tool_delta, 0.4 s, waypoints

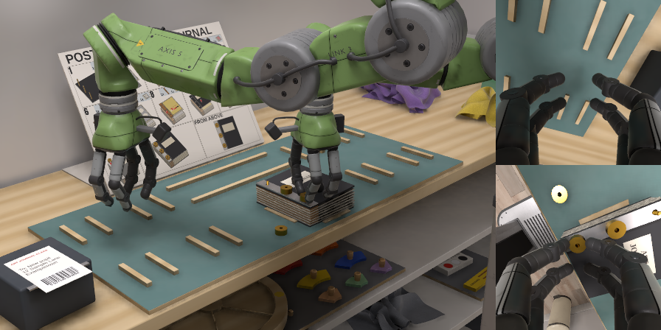R 107 557 1228, 0 100 0, -36 0 93, 18, tips 18 -18 147, 18 16 147, -18 14 146, -18 -15 146. L -209 516 1132, 0 100 0, -48 0 -88, 32, tips 18 24 147, 18 -24 146, -18 -24 147, -18 24 146. Base. Camera 626, -1 38 92, 100 2 0

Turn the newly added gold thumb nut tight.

R506486501500500599483t500509497i500487494m500490496r500510496 L500500500500500500500t500499500i500499501m500500500r500499500 B500500500
